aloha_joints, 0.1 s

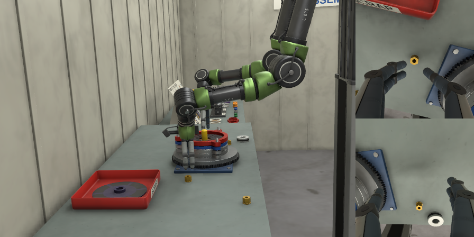R joints 15 7 77 43 -95 75, 487 -241 81, 0 8 -100, 0 -100 -8, 126, tips 0 -75 145, 12 74 147, -12 74 147. L joints 8 8 74 36 -84 86, 511 223 66, -1 7 -100, 14 -99 -7, 34, tips 0 26 146, 12 -25 147, -12 -25 147. Torso joints 841. Base. Camera 336 1608 519, 14 -97 -20, -99 -13 -6
[0.133, 0.144, 1.293, 0.633, -1.461, 1.500, 0.27, 0.000, 0.026, 0.146, 0.012, -0.025, 0.147, -0.012, -0.025, 0.147, 0.262, 0.121, 1.336, 0.748, -1.665, 1.302, 1.00, 0.000, -0.075, 0.145, 0.012, 0.074, 0.147, -0.012, 0.074, 0.147, 0.841, 0.000, 0.000, 0.000]

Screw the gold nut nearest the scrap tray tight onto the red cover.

[0.140, 0.161, 1.236, 0.635, -1.431, 1.469, 0.27, 0.000, 0.026, 0.145, 0.012, -0.025, 0.147, -0.012, -0.025, 0.147, 0.262, 0.120, 1.337, 0.748, -1.666, 1.302, 1.00, 0.000, -0.076, 0.146, 0.012, 0.074, 0.147, -0.012, 0.074, 0.147, 0.841, 0.000, 0.000, 0.000]
